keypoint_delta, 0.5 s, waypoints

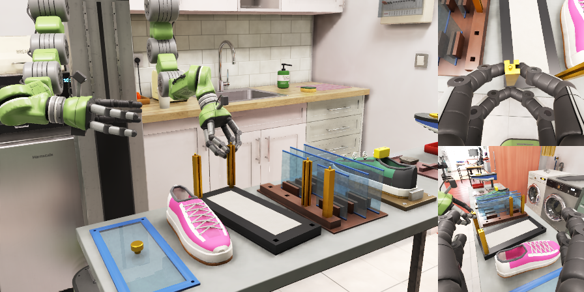R -197 174 883, 98 16 13, 13 0 -99, 126, tips 18 -74 147, 18 74 147, -18 74 147, -18 -74 147. L 18 317 1086, 32 77 -55, -86 -1 -51, 10, tips 19 13 146, 18 -13 145, -18 -5 145, -18 5 145. Base. Camera 448, -1 27 96, 100 2 0

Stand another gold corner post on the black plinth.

R500500500t500500500i500500500m500500500r500500500 L499520500508501508491501498t500471483i500540474m500538470r500462470 B500500500
